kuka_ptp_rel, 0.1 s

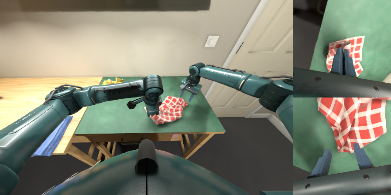R joints 81 36 -95 66 86 -77 -108, 578 -261 875, 3 -1 -100, 65 76 1, 50. L joints 71 12 -80 104 58 -101 6, 421 -15 938, 26 3 -96, 95 17 26, 3. Torso joints 413. Base. Head 0 45. Camera 111 0 1343, 71 0 -71, 0 -100 0

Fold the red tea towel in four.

R: PTP_REL {A1 0.12, A2 -0.03, A3 -0.20, A4 -0.03, A5 0.14, A6 0.07, A7 -0.01}
L: PTP_REL {A1 0.41, A2 -0.12, A3 0.23, A4 -0.09, A5 0.45, A6 -0.24, A7 -0.02}
L: GRIP(0.0)
SET_torso({t1 -3.8})
